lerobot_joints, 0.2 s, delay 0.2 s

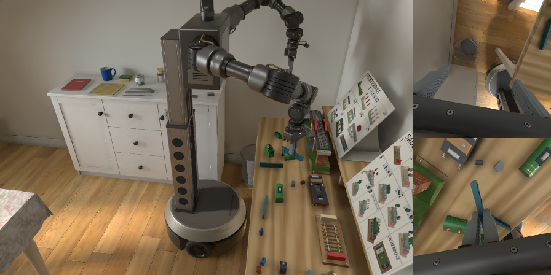R joints 88 39 -115 105 -65 -8 14, 478 -287 929, 0 0 -100, -63 -78 0, 7. L joints -55 131 32 106 -55 13 140, 482 439 1059, 0 0 -100, 0 -100 0, 110. Torso joints 854. Base. Camera 327 -1422 1716, -17 82 -54, 98 19 -3
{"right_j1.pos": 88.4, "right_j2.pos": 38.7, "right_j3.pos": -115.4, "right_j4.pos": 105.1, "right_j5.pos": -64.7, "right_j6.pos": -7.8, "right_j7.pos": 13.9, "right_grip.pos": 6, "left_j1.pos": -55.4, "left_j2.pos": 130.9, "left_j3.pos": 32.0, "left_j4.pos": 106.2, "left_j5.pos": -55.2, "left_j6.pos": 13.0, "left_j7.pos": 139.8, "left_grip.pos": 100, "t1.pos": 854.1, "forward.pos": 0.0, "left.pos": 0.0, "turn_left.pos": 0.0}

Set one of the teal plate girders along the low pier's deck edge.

{"right_j1.pos": 90.4, "right_j2.pos": 26.3, "right_j3.pos": -109.9, "right_j4.pos": 89.6, "right_j5.pos": -70.2, "right_j6.pos": 0.2, "right_j7.pos": 43.3, "right_grip.pos": 0, "left_j1.pos": -55.5, "left_j2.pos": 131.0, "left_j3.pos": 32.0, "left_j4.pos": 106.2, "left_j5.pos": -55.1, "left_j6.pos": 13.0, "left_j7.pos": 139.8, "left_grip.pos": 100, "t1.pos": 854.8, "forward.pos": 0.0, "left.pos": 0.0, "turn_left.pos": 0.0}
